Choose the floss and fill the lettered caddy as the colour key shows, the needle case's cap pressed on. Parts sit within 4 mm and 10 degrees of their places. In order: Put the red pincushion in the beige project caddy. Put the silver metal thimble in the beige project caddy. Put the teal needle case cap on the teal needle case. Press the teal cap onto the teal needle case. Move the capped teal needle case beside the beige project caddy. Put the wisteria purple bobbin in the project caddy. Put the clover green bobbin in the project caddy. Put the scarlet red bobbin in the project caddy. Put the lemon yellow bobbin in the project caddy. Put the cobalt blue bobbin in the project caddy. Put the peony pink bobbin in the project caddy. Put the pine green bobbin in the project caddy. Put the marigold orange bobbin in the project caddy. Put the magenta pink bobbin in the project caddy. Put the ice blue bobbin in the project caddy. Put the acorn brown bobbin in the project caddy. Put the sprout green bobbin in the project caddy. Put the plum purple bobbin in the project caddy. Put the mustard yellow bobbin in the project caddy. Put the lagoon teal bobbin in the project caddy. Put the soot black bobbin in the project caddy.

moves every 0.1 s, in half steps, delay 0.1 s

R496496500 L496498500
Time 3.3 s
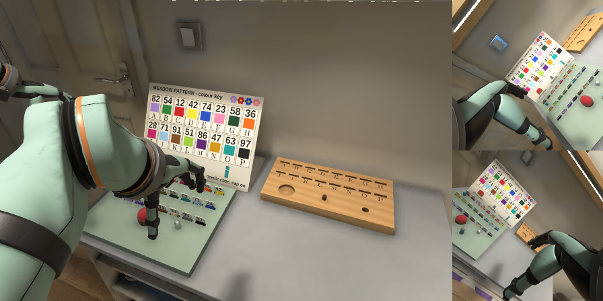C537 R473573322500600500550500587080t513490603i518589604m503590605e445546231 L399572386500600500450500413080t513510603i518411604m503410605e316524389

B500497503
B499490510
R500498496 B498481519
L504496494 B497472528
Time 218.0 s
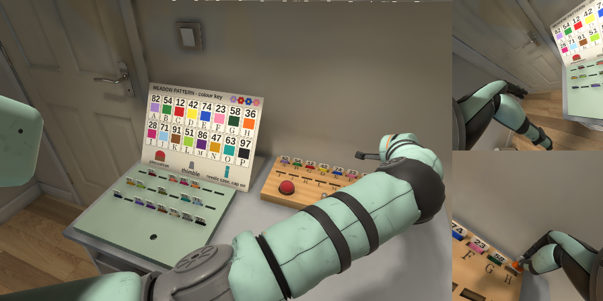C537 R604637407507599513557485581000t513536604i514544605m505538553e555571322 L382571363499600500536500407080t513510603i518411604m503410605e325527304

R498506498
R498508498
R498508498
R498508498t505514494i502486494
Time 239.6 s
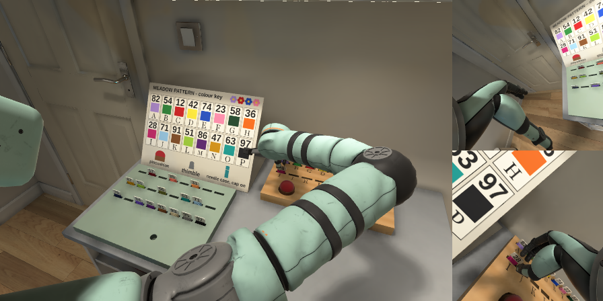C537 R529636416507599510542488590013t513527604i520552605m506552605e552570328 L382571363499600500536500407080t513510603i518411604m503410605e325527304

R442496416496500504500
R433496423494500504500
R425498432494500504500
R416498444494498504500
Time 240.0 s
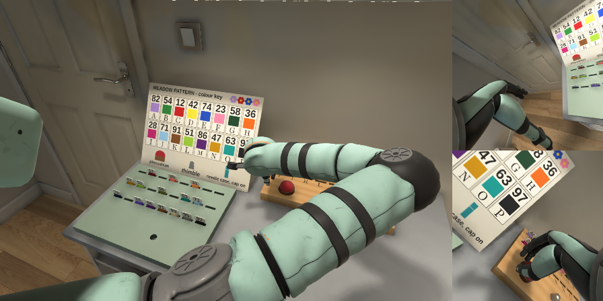C537 R518635401505600508542491590013t513527604i520552605m506552605e553567324 L382571363499600500536500407080t513510603i518411604m503410605e325527304

R407498455494498504500
R400498469494500504500e469522564 Le500502504
R399496483496500504500
R398496499496498502500
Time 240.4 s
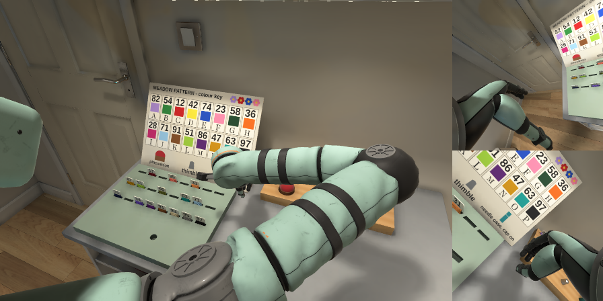C537 R498636391503600504542495591013t513527604i520552605m506552605e550571332 L382571363499600500536500407080t513510603i518411604m503410605e325527305

R401498509496498502500
R411502514496500502500
R421506516498500502500
R439512516
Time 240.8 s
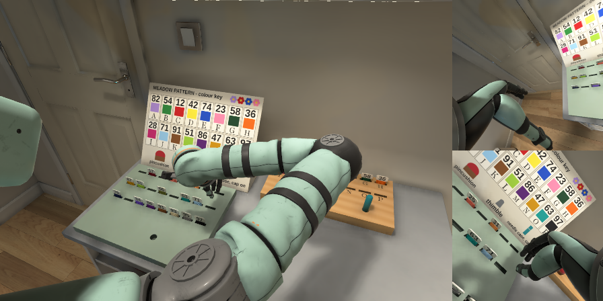C537 R477636393501600501541499591013t513527604i520552605m506552605e537577349 L382571363499600500536500407080t513510603i518411604m503410605e325527305

R457516513500498502500
R475516508
R488514503
hold
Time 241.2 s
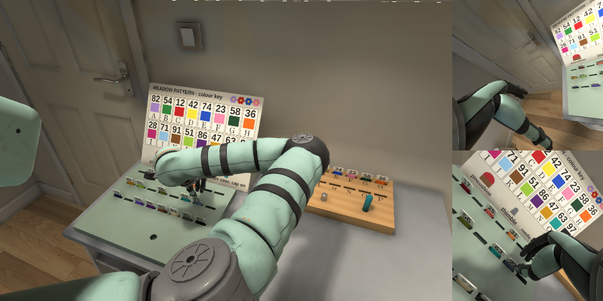C537 R467640396501600500541500591013t513527604i520552605m506552605e529581356 L382571363500600500536500407080t513510603i518411604m503410605e325527304

R498500498
hold
hold
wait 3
R502496498
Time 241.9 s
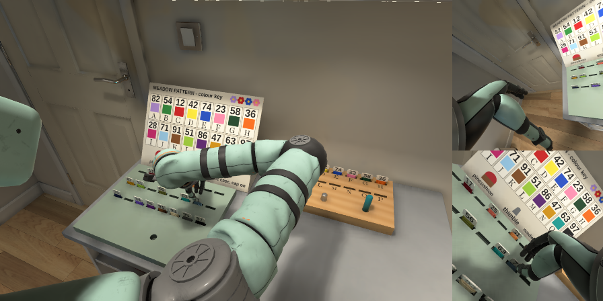C537 R466641397500600500541500591013t513527604i520552605m506552605e528582357 L382571363500600500536500407080t513510603i518411604m503410605e325527304

hold
hold
hold
R500508496
R500518496t500502500i500497500m500498500
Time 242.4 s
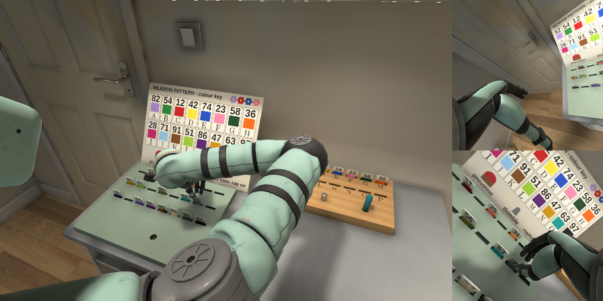C537 R467641397500600500541500591013t513527604i520552605m506552605e528582357 L382571363500600500536500407080t513510603i518411604m503410605e325527304

R500516498t500504500i500495500m500495500
R500512498i500495500
R500506498t500504500i500495500m500495500
R500502498t500503500i500495500m500495500
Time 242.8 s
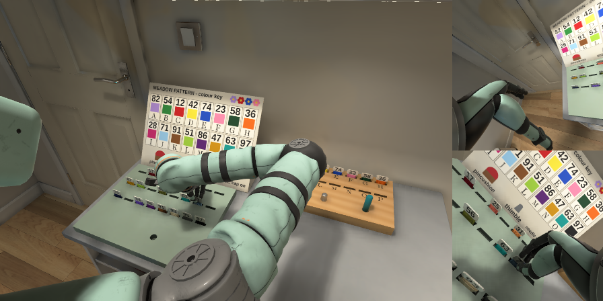C537 R467645396500600500541500591006t513529604i520548605m506549605e528584357 L382571363500600500536500407080t513510603i518411604m503410605e325527305

Rt500503500i500495500m500495500
Rt500503500i500496500m500496500
Rt500501501m500499500
R498494498t501506498i499496498m499497498
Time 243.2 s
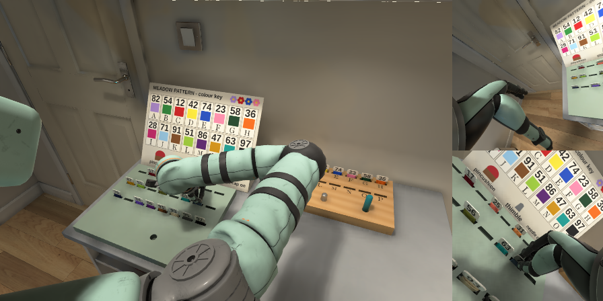C537 R467646396500600500541500591000t513532604i521544606m506544606e528585357 L382571363500600500536500407080t513510603i518411604m503410605e325527304

R498484498t502514494i498493496m499494496
R500470498t502519491i497492496m499492495
R500452498t502517492
R504436496t502517493i497491497m499492496
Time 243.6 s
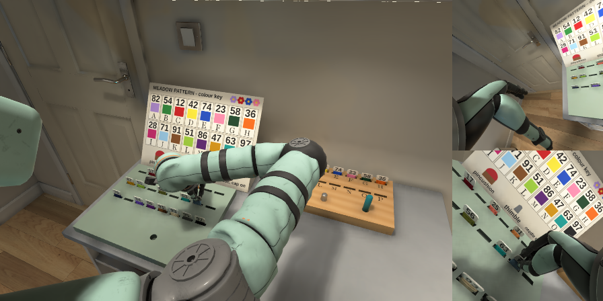C537 R467643396500600500541500591000t513534604i520542605m505543605e528583357 L382571363500600500536500407080t513510603i518411604m503410605e325527305

R523436492t502516493
R549446487
R577464487
R599480489
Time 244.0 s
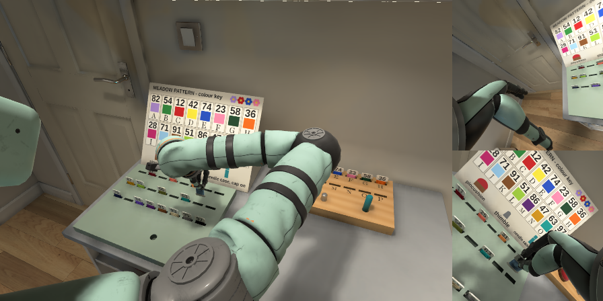C537 R472630395500600500541500591000t513534604i520543606m504542605e534575352 L382571363500600500536500407080t513510603i518411604m503410605e325527304

R609490494
R610494502
R607496512
R605496519500502500500
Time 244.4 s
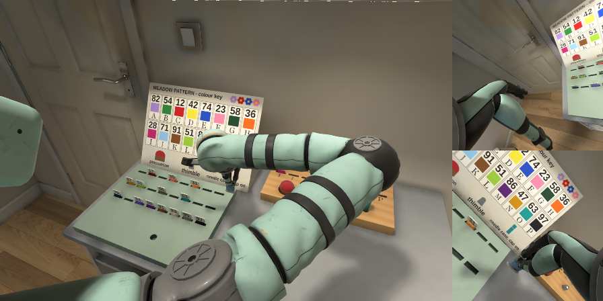C537 R498628395500600500541500591000t513534604i520542606m504542605e551568330 L382571363500600500536500407080t513510603i518411604m503410605e325527304

R602498529
R599498539
R597496551
R590496557
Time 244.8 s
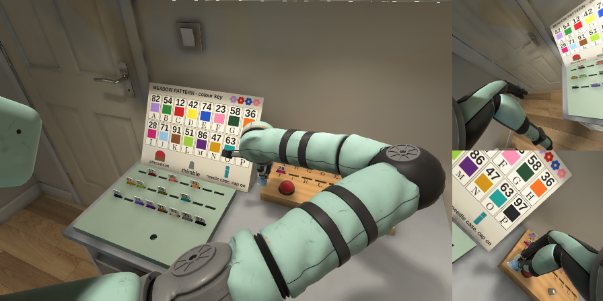C537 R521628402499600500541501591000t513534604i520542606m504543605e554565322 L382571363500600500536500407080t513510603i518411604m503410605e325527305

R580498560
R568498559
R552502552
R537506541e488514531
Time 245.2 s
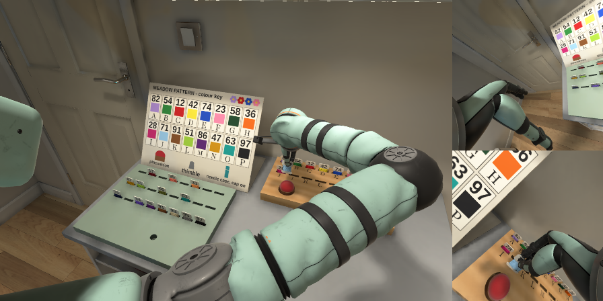C537 R538628415499600499541501591000t513534604i520542606m504543605e553568326 L382571363499600500536500407080t513510603i518411604m503410605e325527305

R520510526t501516493i497490495e490512525
R509510513
R502506504
hold
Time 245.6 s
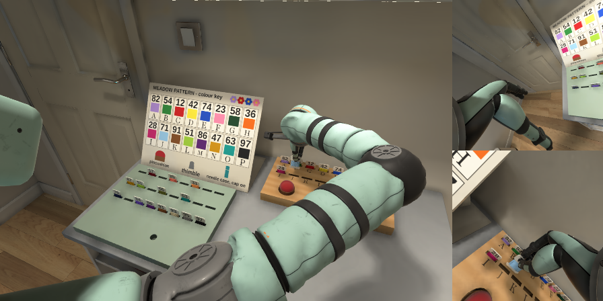C537 R543631421500600500541500591000t512534604i519542605m504543605e552570328 L382571363500600500536500407080t513510603i518411604m503410605e325527304

hold
hold
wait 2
R496496498
hold
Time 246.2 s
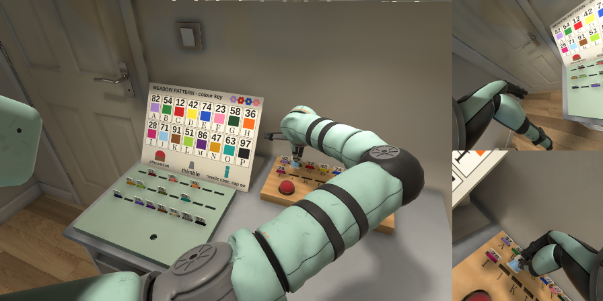C537 R543631421500600500541500591000t512534604i519542605m504543605e552570329 L382571363499600500536500407080t513510603i518411604m503410605e325527304

hold
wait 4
R498506496508500497500
R498516496517502493500
R498520494521502491500
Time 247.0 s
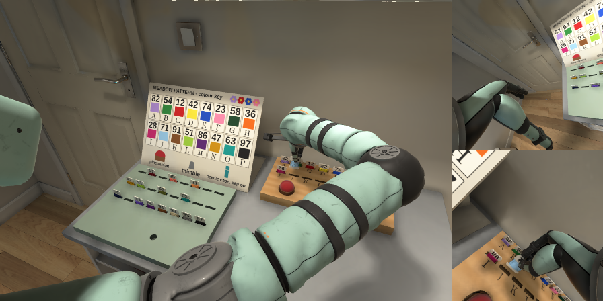C537 R543632421501600502541497591000t512534604i519542605m504543605e552570328 L382571363499600500536500407080t513510603i518411604m503410605e325527304

R498522494519502493500
R496522494510500497500
R496518496
R498514498
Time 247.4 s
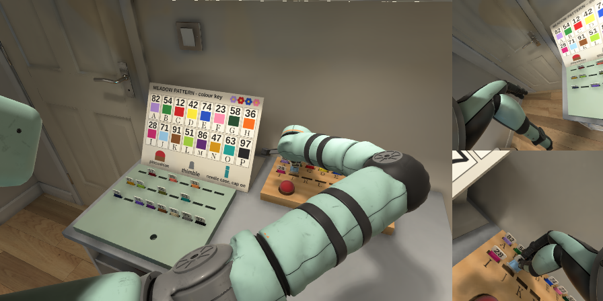C537 R543638420505599514542485589000t512534604i519542605m504543605e553571327 L382571363499600500536500407080t513510603i518411604m503410605e325527304

R500512498
R500510498
R498508498
R498506498
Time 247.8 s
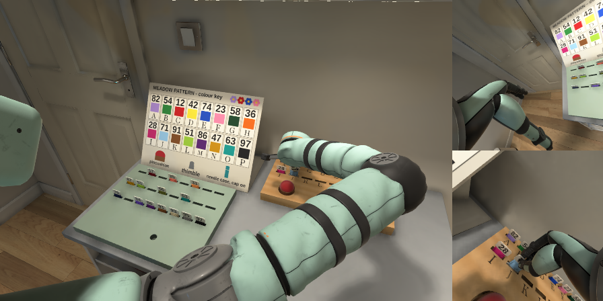C537 R543641421506599514542485590000t512534604i519542605m504543605e553573327 L382571363500600500536500407080t513510603i518411604m503410605e325527305

R498504498
hold
Rt500516493i498491496
hold
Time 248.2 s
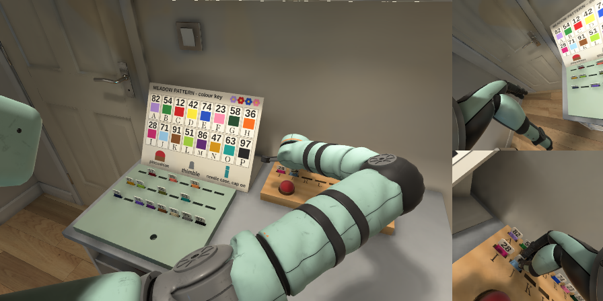C537 R543643421505599514542485590000t512534604i519542605m504543605e553573328 L382571363499600500536500407080t513510603i518411604m503410605e325527304

hold
R498498498t500508497i499496498m500496498
Rt501500500i499500500m500499500
Rt500499500i500501500m500501500
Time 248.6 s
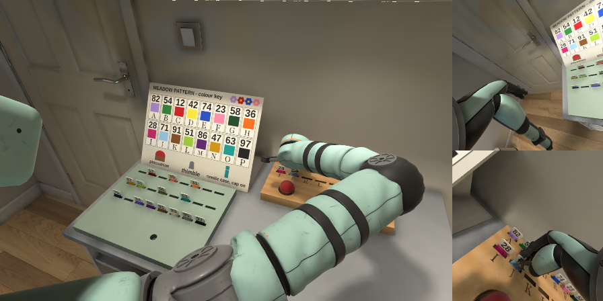C537 R543643421506599514542485590000t511534604i520542605m504543605e553573328 L382571363499600500536500407080t513510603i518411604m503410605e325527304

Rt500499500i500502500m500502500
R500494498t500499500i500502500m500503500
R498492498t500498500i500503500m500503500
R498482498t500494500i500508500m500507500
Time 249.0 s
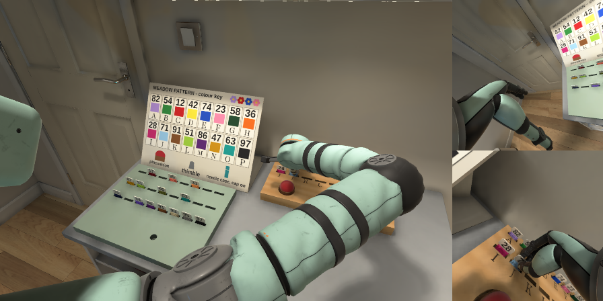C537 R543643421505599514542485590001t512531604i520545605m504546605e553573328 L382571363499600500536500407080t513510603i518411604m503410605e325527305

R496472494t501495500m501506500
R487466481m501505500
R478466466
R458474449498500500500
